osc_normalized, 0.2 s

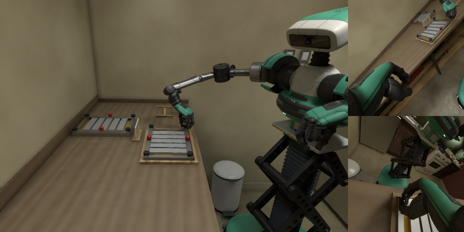R 445 -368 47, 1 0 -100, -77 64 0, 22, tips 14 26 125, 23 65 126, 7 63 126, -10 40 66, -21 39 59. L 327 310 284, -1 0 -100, -88 48 1, 16, tips 15 -31 125, 23 -61 126, 7 -62 126, -10 -40 66, -21 -39 59. Base. Camera 836 711 573, -26 -89 -38, -96 27 3

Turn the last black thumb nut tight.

[-0.005, 0.003, -0.003, 0.007, 0.004, -0.646, 0.87, 0.011, 0.092, -0.024, 0.001, 0.001, -0.013, 0.000, -0.040, -0.015, 0.000, 0.003, -0.014, -0.001, 0.000, -0.019, 0.000, 0.000, 0.000, 0.000, 0.000, 0.000, 0.67, 0.000, 0.000, 0.000, 0.000, 0.000, 0.000, 0.000, 0.000, 0.000, 0.000, 0.000, 0.000, 0.000, 0.000, 0.000, 0.000, 0.000, 0.000]
